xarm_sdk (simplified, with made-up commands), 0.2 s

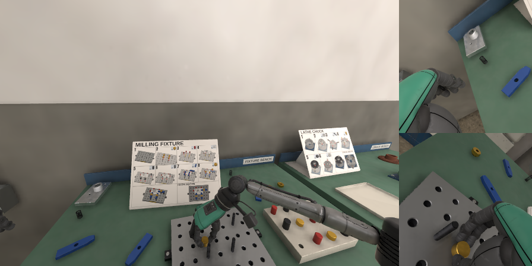R 437 -78 40, 0 1 -100, -9 100 1, 16, tips 16 31 124, 24 61 125, 6 63 124, -10 43 56, -22 42 51. L 384 424 178, 1 -1 -100, -98 -17 -1, 96, tips 15 12 123, 21 -106 124, 4 -106 125, -13 -107 122, -28 -104 102. Base. Head -8 13. Camera 136 -12 512, 94 -13 -31, -13 -99 1
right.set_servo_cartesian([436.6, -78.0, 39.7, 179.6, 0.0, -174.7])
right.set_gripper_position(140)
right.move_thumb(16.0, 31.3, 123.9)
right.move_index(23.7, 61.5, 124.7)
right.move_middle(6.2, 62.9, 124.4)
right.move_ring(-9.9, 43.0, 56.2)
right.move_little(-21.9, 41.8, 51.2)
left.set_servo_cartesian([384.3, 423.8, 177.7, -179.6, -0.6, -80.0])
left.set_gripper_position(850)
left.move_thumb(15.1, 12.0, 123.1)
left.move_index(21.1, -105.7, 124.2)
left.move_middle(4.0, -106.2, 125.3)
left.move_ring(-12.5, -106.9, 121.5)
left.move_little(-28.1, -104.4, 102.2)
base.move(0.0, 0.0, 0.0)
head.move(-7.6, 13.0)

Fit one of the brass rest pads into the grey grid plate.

right.set_servo_cartesian([436.9, -77.9, 38.7, 179.6, -0.1, -174.7])
right.set_gripper_position(156)
right.move_thumb(16.0, 30.5, 123.9)
right.move_index(24.0, 62.4, 124.7)
right.move_middle(6.1, 63.8, 124.4)
right.move_ring(-10.1, 43.3, 56.1)
right.move_little(-21.3, 41.0, 51.9)
left.set_servo_cartesian([384.5, 423.9, 177.6, -179.6, -0.6, -80.0])
